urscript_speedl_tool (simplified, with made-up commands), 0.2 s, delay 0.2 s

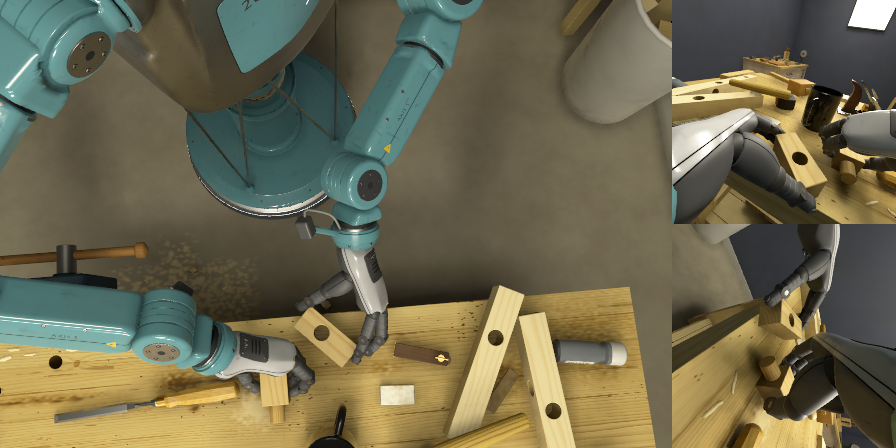R -86 887 -85, 4 85 -53, 100 1 9, 38, tips 15 19 124, 21 73 125, 4 73 125. L -5 882 -8, -52 61 -59, -75 0 66, 91, tips 15 6 125, 22 -101 126, 4 -99 126. Camera 911, 0 99 16, 100 0 0

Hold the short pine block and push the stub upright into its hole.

right: speedl(in_tool([-0.018, 0.005, -0.042, -0.02, 0.13, 0.07]), a=5)
right: rq_move(199)
right: set_thumb([0.000, -0.002, 0.001])
right: set_index([0.000, 0.006, 0.000])
right: set_middle([0.000, 0.014, 0.001])
left: speedl(in_tool([0.000, 0.000, 0.000, 0.00, 0.00, 0.00]), a=5)
left: rq_move(61)
left: set_thumb([0.004, 0.005, 0.000])
left: set_index([-0.001, 0.006, 0.001])
left: set_middle([0.000, 0.000, 0.000])
